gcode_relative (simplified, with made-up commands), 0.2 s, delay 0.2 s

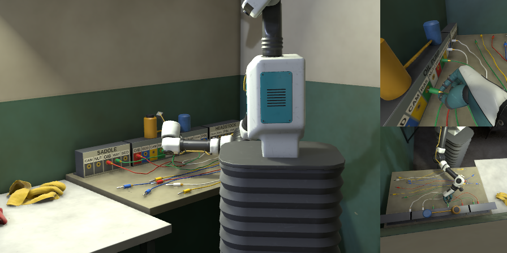R 417 -613 870, 52 -46 -72, -67 -74 0, 0, tips 14 39 123, 17 55 124, 6 44 69, -10 41 61, -21 40 56. Base. Camera 90 1647 1442, 10 -98 -20, -100 -10 -1

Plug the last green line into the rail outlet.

G91 G1 X4.4 Y-3.5 Z0.3 A0.1 B0.0 C0.4 S0.0
M100 (thumb) -1.1 -5.1 3.1
M100 (index) -1.4 5.2 3.2
M100 (middle) 0.0 0.1 -1.6
M100 (ring) 0.1 1.0 -1.5
M100 (little) 0.0 0.3 -1.2
